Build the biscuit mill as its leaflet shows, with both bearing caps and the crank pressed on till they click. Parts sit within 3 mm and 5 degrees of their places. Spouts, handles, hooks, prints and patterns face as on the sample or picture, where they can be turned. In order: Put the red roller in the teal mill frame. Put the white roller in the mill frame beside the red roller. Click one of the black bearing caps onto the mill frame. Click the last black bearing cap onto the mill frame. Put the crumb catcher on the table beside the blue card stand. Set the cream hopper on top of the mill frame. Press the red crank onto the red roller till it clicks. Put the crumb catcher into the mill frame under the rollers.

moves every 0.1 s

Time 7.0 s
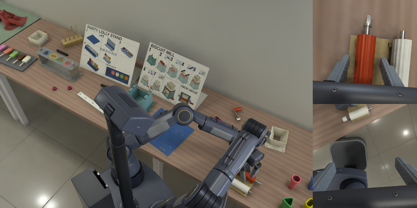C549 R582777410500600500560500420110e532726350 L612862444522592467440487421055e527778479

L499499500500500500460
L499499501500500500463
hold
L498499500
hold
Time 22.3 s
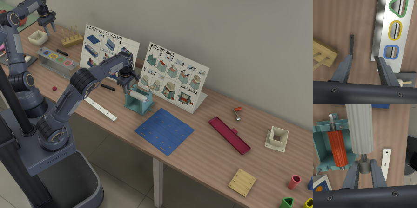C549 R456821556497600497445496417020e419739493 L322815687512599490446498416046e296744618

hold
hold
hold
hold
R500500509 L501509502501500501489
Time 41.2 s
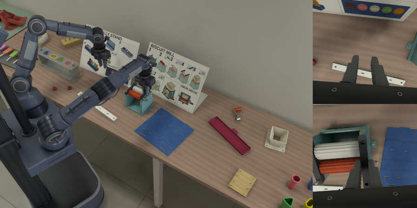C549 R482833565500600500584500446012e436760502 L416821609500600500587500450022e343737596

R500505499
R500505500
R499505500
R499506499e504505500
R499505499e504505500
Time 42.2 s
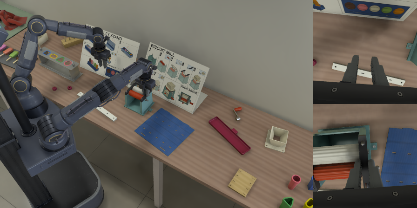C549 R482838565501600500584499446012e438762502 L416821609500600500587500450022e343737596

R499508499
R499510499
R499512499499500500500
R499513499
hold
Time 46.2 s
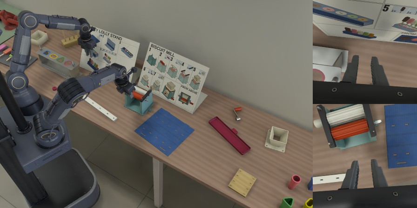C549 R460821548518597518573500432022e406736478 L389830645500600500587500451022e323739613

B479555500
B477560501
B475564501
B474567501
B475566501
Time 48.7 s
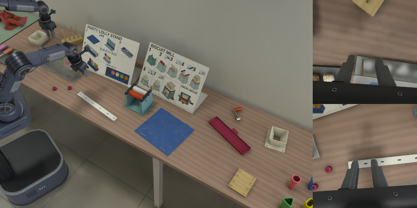C549 R392821592518597518573499432022e340736520 L313832701500600500587500451043e254741659

L470507547
L470508548
L471507546
L470507547
L470507547
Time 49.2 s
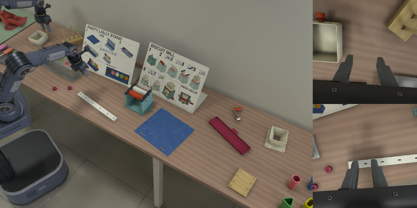C549 R392821592518597518573499432022e340736520 L299835723500600499587500451043e251749669

L471508546
L472509545
L472511544
L475514540
L483518526
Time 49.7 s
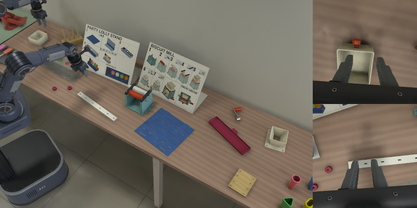C549 R392821592518597518573499432022e340736520 L284842749500600499587500451043e250765680

L492520511
L499512501
L499504499
hold
L500499499
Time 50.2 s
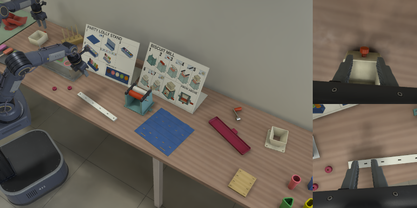C549 R392821592518597518573499432022e340736520 L282847752500600500587500451043e250769683

L500501499
L500507499
L500515500
L500519500
L500519500
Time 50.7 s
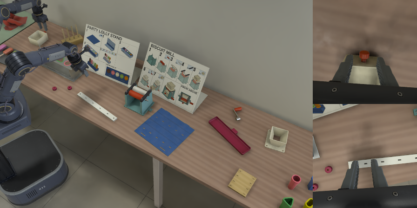C549 R392821592518597518573499432022e340736520 L282854753500600500587500451043e251772684

L500517499
L499516499501499500500
L499514499
L499512499
L500508499
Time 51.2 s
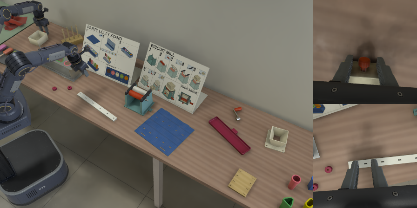C549 R392821592518597518573499432022e340736520 L282862753500600500588500452043e252775685

hold
hold
L499498499500500500460
L499498498500500500460
L500499499500500500460
L500499499500500500462
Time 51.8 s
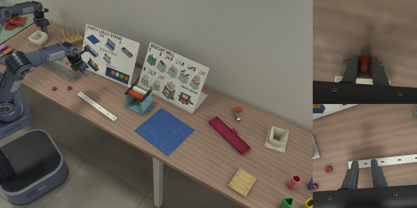C549 R392821592518597518573499432022e340736520 L282862753500600500588500452020e252776685

hold
hold
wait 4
L499488499
L499476498500501500500
L499462498
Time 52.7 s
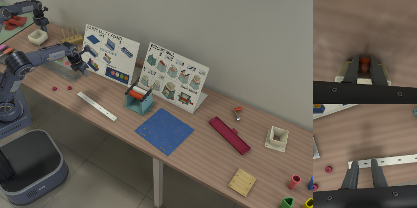C549 R392821592518597518573499432022e340736520 L282858753500600500588500452020e251774684

L500455495500499500500
L503452487500493500500
L506452478499487500500
L508456473499483500500
L508459471500482500500
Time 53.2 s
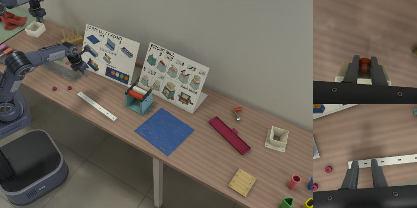C549 R392821592518597518573499432022e340736520 L284835745500600500594500466020e250759677

L508462471500482500500
L507461471500481500500
L507462471499482500500
L507463471499483500500
L508464472499483500500
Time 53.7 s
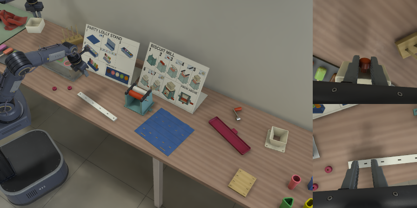C549 R392821592518597518573499432022e340736520 L288816731500600500600500497020e248744664

L507466474500484500500
L505472480500487500500
L504480485499491500500
L502490492499495500500
hold
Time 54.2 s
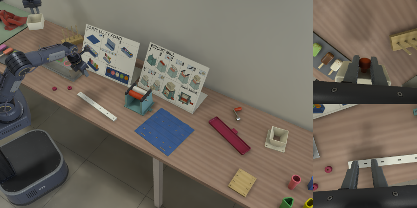C549 R392821592518597518573499432022e340736520 L291804722500600500598500518020e246738658

hold
hold
B500498500
B502493501
B504485503
B506477504
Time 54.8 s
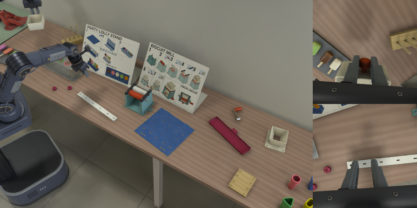C549 R394821591518597518574499432022e343736518 L292804721500600500598500518020e248738656

B507468505
B509461506
B511454508
B513448509
B515443509
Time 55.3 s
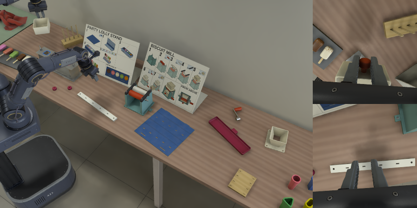C549 R410821580517597519575499434022e360736507 L305804708500600500598500521020e262738642

B516437510
B517434511
B517432512
B518429512
B518427512
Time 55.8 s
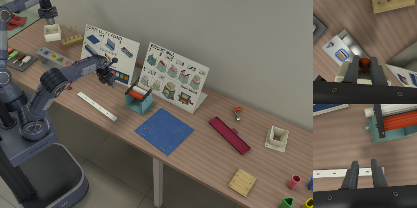C549 R437821565516597519578499437022e390736490 L327804688500600500597500525020e287738621

B518427512
B518429511
B518429511
B516433511
B516435511
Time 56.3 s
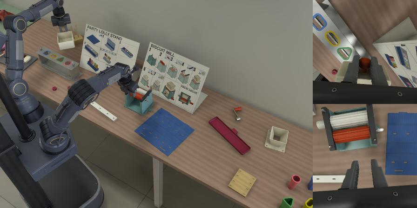C549 R466821549516597520580500440022e423736472 L352804668500600500596500529020e314738599

B515440510
B514446509
B512452508
B510458507
B508465506
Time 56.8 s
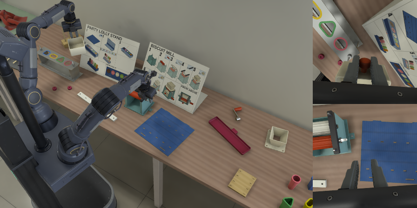C549 R489821538515597521582500443022e447736460 L371804653500600500595500532020e335738583

B507473505
B505481503
B503489501
B501495501
B500494501
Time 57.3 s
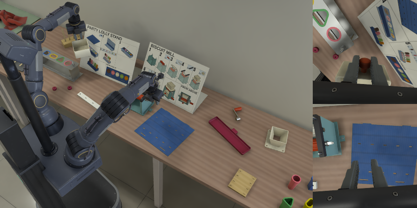C549 R496821535515597521583500444022e456736456 L377804649500600500595500533020e342738578

B501486502
B502476504
B503468506
B503461506
B504454507
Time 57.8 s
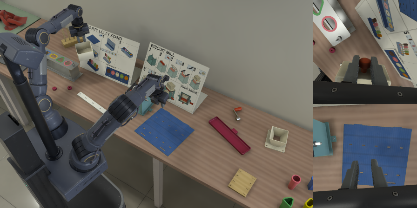C549 R503821530515597521583499445022e466736450 L382804642500600500594500534020e350738570

B505448509
B506441510
B506437510
B507432511
B507430512
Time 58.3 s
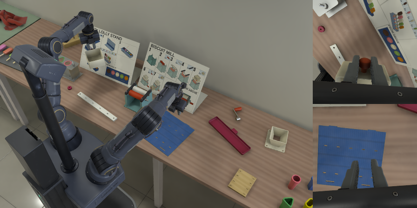C549 R527821515514597521585499448022e491736434 L402804623500600500593500537020e371738551

B507426512
B507425512
B508425512
B508425513
B507427512
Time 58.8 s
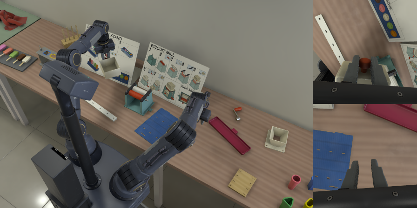C549 R556821499513597522588499452022e523736417 L426804601500600500591500541020e399738527

B506431511
B506435510
B506438510
B506442510
B505448509
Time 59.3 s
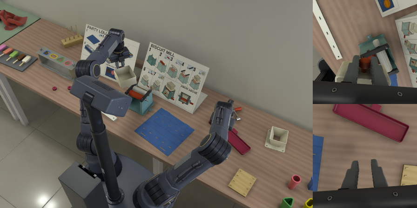C549 R579821486512597523589499455022e552736402 L446804584500600500590500544020e423738508

B504457507
B503465506
B503472504
B502479503
B501488502
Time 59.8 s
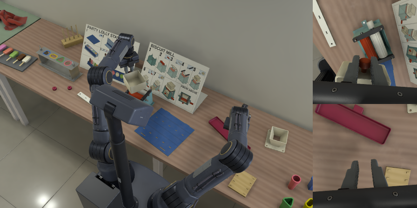C549 R595821479511597523590500457022e567736395 L460804573500600500589500546020e436738498

B501494501
B504490502
B510478504
B516464506
B521452508
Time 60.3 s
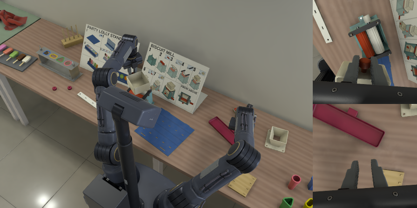C549 R603821478512597523591499458022e577736394 L467804571501600500588500548020e445738496

B524445509
B526441510
B525443509
B523447509
B520454508
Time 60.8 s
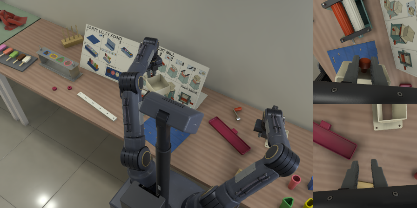C549 R630821476510597523592500461022e608736391 L491804565500600500587500550020e473738489

B515466506
B509479503
hold
hold
hold
